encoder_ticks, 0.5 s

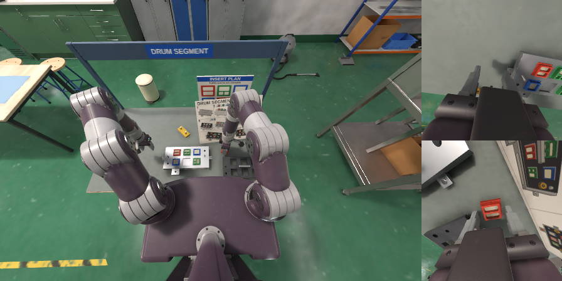R joints -12 57 27 89 2 8 -63, 416 -108 37, -1 0 -100, 96 -29 -1, 60. L joints 30 44 29 91 0 17 -29, 396 379 108, 0 0 -100, 0 -100 0, 50. Torso joints 889. Base. Camera 9 0 887, 48 -1 -88, -2 -100 0
1906,2691,2351,3063,2072,2140,1332,60,2384,2546,2376,3078,2045,2239,1716,50,889,0,0,2048

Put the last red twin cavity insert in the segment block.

1905,2716,2352,3044,2060,2130,1345,11,2384,2546,2376,3078,2045,2239,1716,50,889,0,0,2048
